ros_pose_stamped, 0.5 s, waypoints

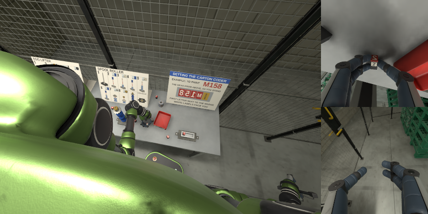R 337 -684 154, 40 -71 -58, -90 -42 -11, 35, tips 0 -26 146, 12 25 147, -12 26 147. L 329 262 20, -22 -17 -96, 61 -80 0, 12, tips 0 14 145, 12 -15 146, -12 -15 146. Base. Head 26 63. Camera 89 27 952, 41 20 -89, 44 -90 0
right_pose: {position: {x: 0.3365, y: -0.6845, z: 0.1538}, orientation: {x: 0.735, y: -0.498, z: 0.411, w: 0.204}}
right_gripper: {position: 0.0345}
right_thumb: {thumb_x: 0.0000, thumb_y: -0.0264, thumb_z: 0.1456}
right_index: {index_x: 0.0115, index_y: 0.0249, index_z: 0.1468}
right_middle: {middle_x: -0.0115, middle_y: 0.0256, middle_z: 0.1466}
left_pose: {position: {x: 0.3292, y: 0.2618, z: 0.0205}, orientation: {x: 0.938, y: 0.316, z: -0.131, w: 0.045}}
left_gripper: {position: 0.0118}
left_thumb: {thumb_x: 0.0000, thumb_y: 0.0140, thumb_z: 0.1451}
left_index: {index_x: 0.0115, index_y: -0.0150, index_z: 0.1465}
left_middle: {middle_x: -0.0115, middle_y: -0.0147, middle_z: 0.1464}
base: {forward: 0.0000, left: 0.0000, turn_left: 0.000}
head: {pan: 0.451, tilt: 1.098}

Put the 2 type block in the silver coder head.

right_pose: {position: {x: 0.3364, y: -0.6846, z: 0.1537}, orientation: {x: 0.735, y: -0.498, z: 0.412, w: 0.204}}
right_gripper: {position: 0.0347}
right_index: {index_x: 0.0115, index_y: 0.0250, index_z: 0.1469}
right_middle: {middle_x: -0.0115, middle_y: 0.0256, middle_z: 0.1468}
left_pose: {position: {x: 0.3296, y: 0.2623, z: 0.0318}, orientation: {x: 0.938, y: 0.316, z: -0.131, w: 0.045}}
left_gripper: {position: 0.0000}
left_thumb: {thumb_x: 0.0000, thumb_y: 0.0100, thumb_z: 0.1439}
left_index: {index_x: 0.0115, index_y: -0.0110, index_z: 0.1452}
left_middle: {middle_x: -0.0115, middle_y: -0.0107, middle_z: 0.1454}
base: {forward: 0.0000, left: -0.0002, turn_left: 0.000}
head: {pan: 0.449, tilt: 1.098}
